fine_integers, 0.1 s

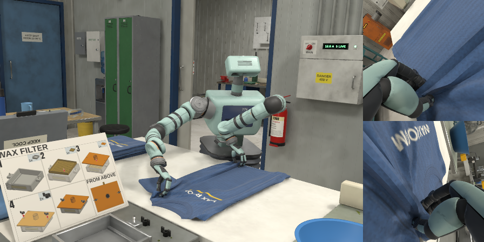R 664 -486 814, 28 -30 -91, 81 58 6, 4, tips 13 33 102, 18 50 104, 3 51 104. L 309 -46 811, 1 1 -100, -77 -64 -1, 3, tips 14 -35 101, 18 -50 103, 3 -52 103. Base. Camera 2020 -615 1386, -97 15 -19, 15 99 3
66405,-48567,81354,12633,24264,-1972,450,1347,3317,10206,1773,4995,10390,327,5058,10370,30892,-4629,81129,-28314,13328,-31,320,1397,-3531,10108,1781,-4977,10310,323,-5246,10312,0,0,0

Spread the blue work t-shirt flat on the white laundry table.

66557,-48457,81235,12633,24269,-1980,0,1447,4095,9988,1673,4295,10190,327,4758,10270,31009,-4501,80996,-28328,13318,5,0,1401,-4042,9995,1681,-4477,10210,322,-5105,10310,2,-19,4
